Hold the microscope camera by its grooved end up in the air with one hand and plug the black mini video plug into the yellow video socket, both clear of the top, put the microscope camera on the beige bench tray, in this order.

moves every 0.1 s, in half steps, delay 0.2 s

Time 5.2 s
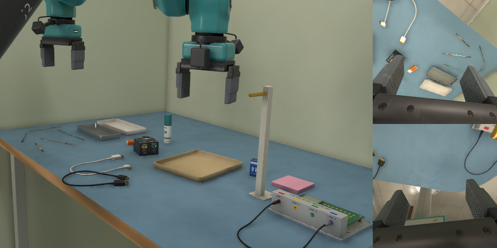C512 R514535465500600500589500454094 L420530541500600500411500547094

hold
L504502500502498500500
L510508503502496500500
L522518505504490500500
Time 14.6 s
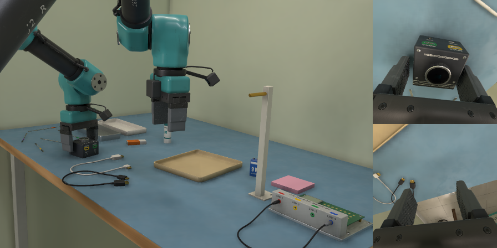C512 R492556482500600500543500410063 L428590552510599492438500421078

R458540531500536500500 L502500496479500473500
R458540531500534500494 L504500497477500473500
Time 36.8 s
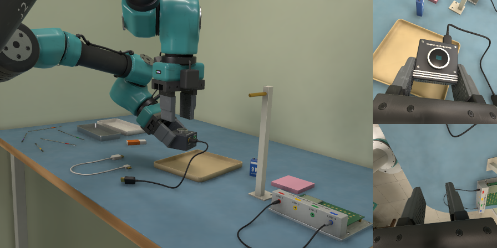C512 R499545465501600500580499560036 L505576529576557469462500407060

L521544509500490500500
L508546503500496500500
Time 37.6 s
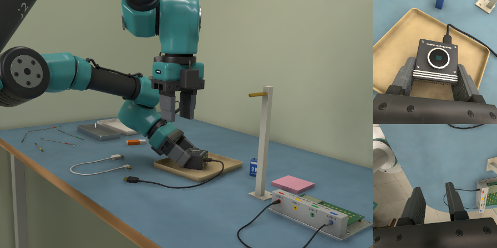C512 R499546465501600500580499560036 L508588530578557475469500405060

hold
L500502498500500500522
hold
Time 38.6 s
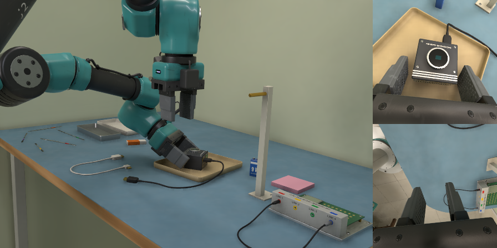C512 R499546465501600500580499560036 L508588530578557475469500405082

L477462507
L469446510
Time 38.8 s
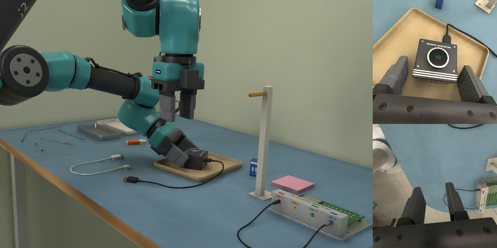C512 R499546465501600500580499560036 L507586530578557475469500405082

L464432512
L462424512
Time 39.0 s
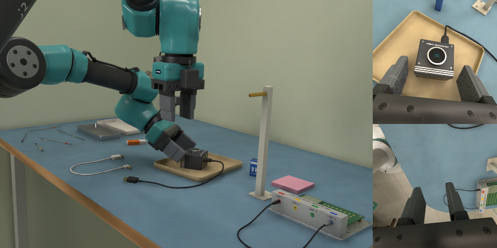C512 R499546465501600500580499560036 L504582531578557475469500405082

L464424512
L473438509
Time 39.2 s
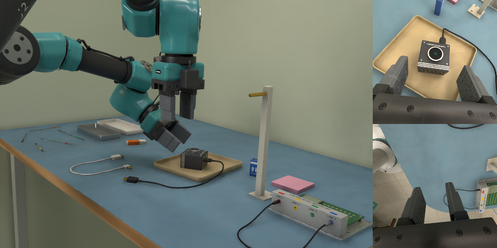C512 R499546465501600500580499560036 L500574533578557475469500405082

L481458506
L490476503
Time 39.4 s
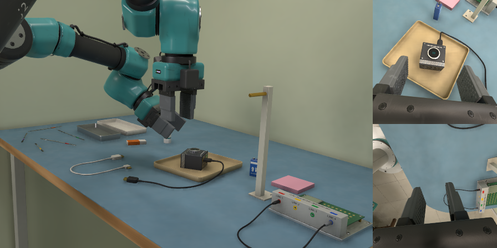C512 R499546465501600500580499560036 L497565534578557475469500405082

hold
hold
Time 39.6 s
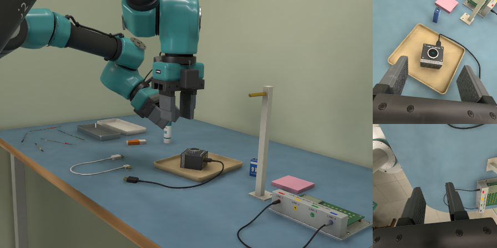C512 R499546465501600500580499560036 L495561534578557475469500405082

hold
hold
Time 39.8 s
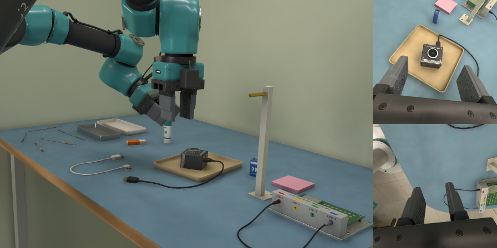C512 R499546465501600500580499560036 L495561534578557475469500405082

hold
hold
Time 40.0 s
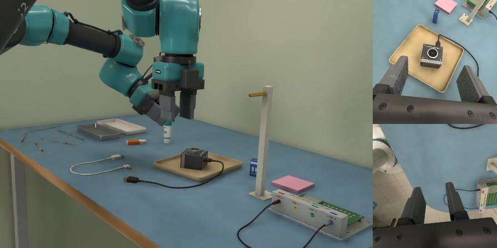C512 R499546465501600500580499560036 L495561534578557475469500405082

hold
hold
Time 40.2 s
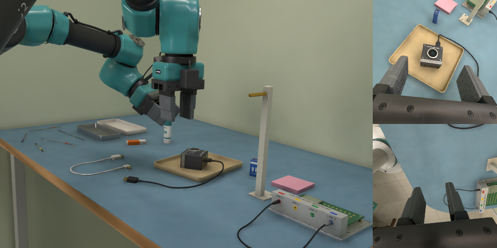C512 R499546465501600500580499560036 L495561534578557475469500405082

hold
hold
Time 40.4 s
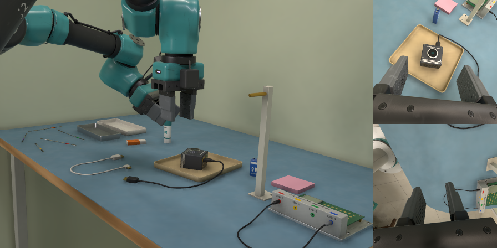C512 R499546465501600500580499560036 L495561534578557475469500405082

hold
hold
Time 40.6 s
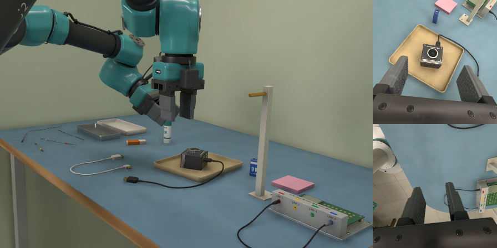C512 R499546465501600500580499560036 L495561534578557475469500405082

done
